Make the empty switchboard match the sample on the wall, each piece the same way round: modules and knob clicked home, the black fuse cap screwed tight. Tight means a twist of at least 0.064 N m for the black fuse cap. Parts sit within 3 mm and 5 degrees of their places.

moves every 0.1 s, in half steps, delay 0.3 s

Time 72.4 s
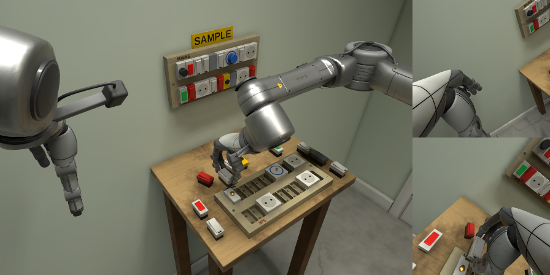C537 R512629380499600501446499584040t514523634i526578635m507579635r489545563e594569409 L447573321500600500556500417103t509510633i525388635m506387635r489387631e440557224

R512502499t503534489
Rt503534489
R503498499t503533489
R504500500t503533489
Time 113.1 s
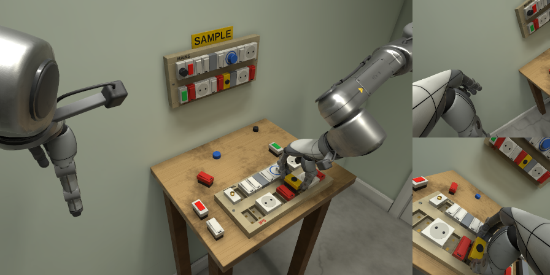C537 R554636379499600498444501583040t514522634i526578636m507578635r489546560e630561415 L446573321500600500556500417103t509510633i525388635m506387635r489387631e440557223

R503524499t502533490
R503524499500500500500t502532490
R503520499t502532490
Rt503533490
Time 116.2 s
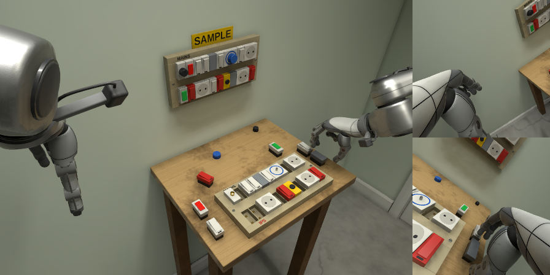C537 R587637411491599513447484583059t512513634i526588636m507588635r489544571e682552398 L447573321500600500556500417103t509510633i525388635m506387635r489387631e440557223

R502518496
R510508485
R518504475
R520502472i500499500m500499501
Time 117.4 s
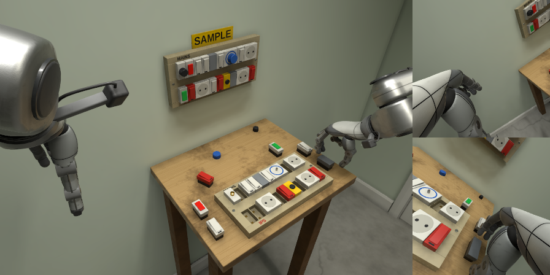C537 R589638407498600505447495585058t512513634i526588636m506588636r489544571e681550398 L447573321500600500556500417103t509510633i525388635m506387635r489387631e440558224

hold
R503524499500496500500t500502501i500498500m500499501
R503544499500492500500t501505501i500495500m500496501
R503536499t501505500i500495500m500495500
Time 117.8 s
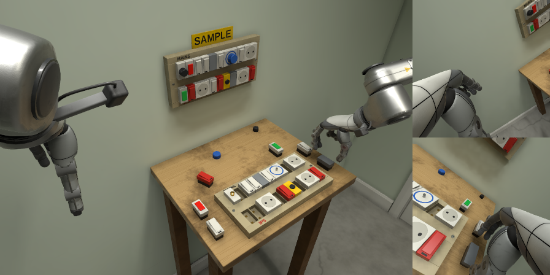C537 R588636409500600500447500585059t512513634i526588636m506588635r489544571e680549398 L447573321500600500556500417103t509510633i525388635m506387635r489387631e440558224

R503516499t501504500i500495500m500495500
Rt501504500i500494500m500495500
Rt501504500i500494500m500495500
Rt501504500i500494500m501495500
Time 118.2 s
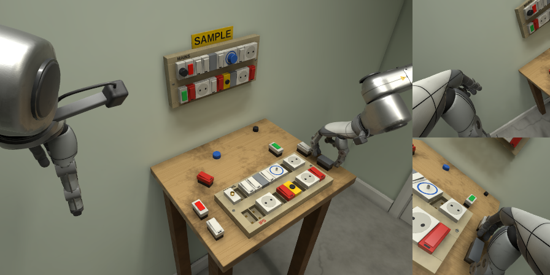C537 R588643409501600500444500583051t513517634i526584636m506585636r489544571e679552399 L447573321500600500556500417103t509510633i525388635m506387635r489387631e440558224

Rt500499500i500499500m501498500
R501496498t501512498i499494499m500495498r500500499
R501488498t502526494i498489497m499490496r500500497
R497466496t503535490i498484496m499485495
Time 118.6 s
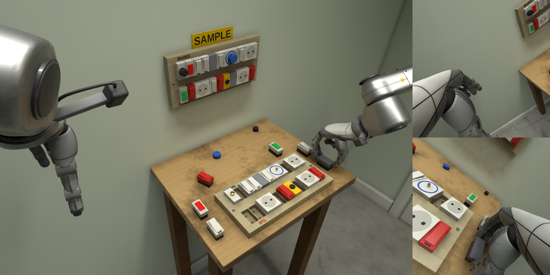C537 R588644409500600500444500583044t513519634i526579636m507579636r489544571e679552399 L447573321500600500556500417103t509510633i525388635m506387635r489387631e440558224

R491446488t503533490r500500497
R470436468t503533490i498482495m500484495r500500497e479472509
R448436449t503533491r500500497e446478528
R430454435t503533490r500500497e416494546
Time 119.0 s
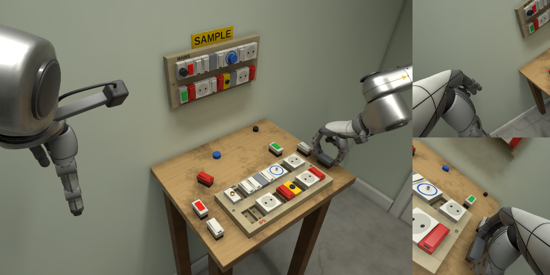C537 R588640409500600500444500583040t514521634i525578635m507578635r489544569e680551399 L447573321500600500556500417103t509510633i525388635m506387635r489387631e440558224

R423478427t503533490m499484495r500501497e388508556
R422500426t503533490r500501497e366520555
R425514428t503533490r500501497e361528548
R443518442t503533490
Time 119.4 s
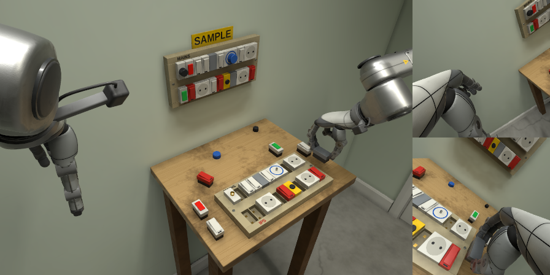C537 R575628397500600500444500583040t514521634i525577635m507578635r489544565e663547407 L447573321500600500556500417103t509510633i525388635m506387635r489387631e440558224

R463514460t503533490r500501498
R484508480t503533490
Rt503533490r500501499
R503498499499500502500t503533490
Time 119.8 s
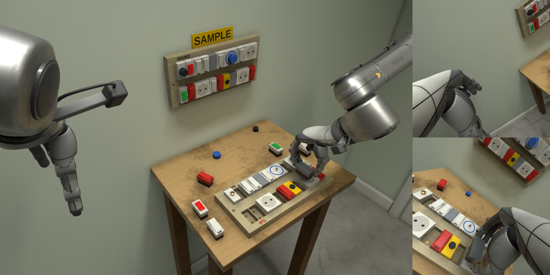C537 R561630384501600500444500583040t514521634i525577635m507578635r489545561e639553414 L446573321500600500556500417103t509510633i525388635m506387635r489387631e440558224

R503498499t503533490i499483496
R503502499t503533490
R504522500499502502500t503533490
R506540501498504504500t503533490
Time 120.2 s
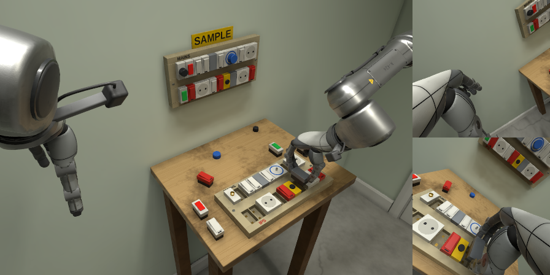C537 R559631382500600500444500583040t514521634i525577635m507578635r489546560e637553414 L447573321500600500556500417103t509510633i525388635m506387635r489387631e440557224

R504538500t503533490
R504528500t503533490
R503522499t503533490
R504520497t503533490
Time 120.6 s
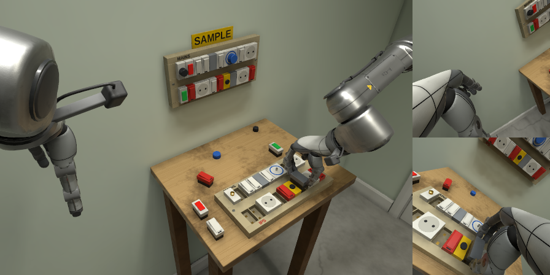C537 R559636382499600499445500584040t514522634i526577635m507578635r489546560e638557415 L446573321500600500556500417103t509510633i525388635m506387635r489387631e440558223

R503518499t503533490
R503518499t503533490
R503518499t503533490
R503518499t503533490
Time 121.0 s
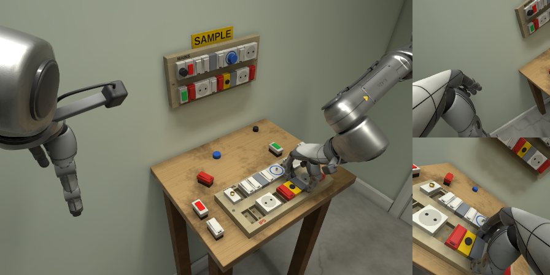C537 R560641382498600499446500584040t514522634i527577635m507578635r489546560e637562415 L446573321500600500556500417103t509510633i525388635m506387635r489387631e440557223

Rt503533490
Rt503533491
R503516499t502525494i498487497m499488496
R503508499t501509499i499496499m500496499
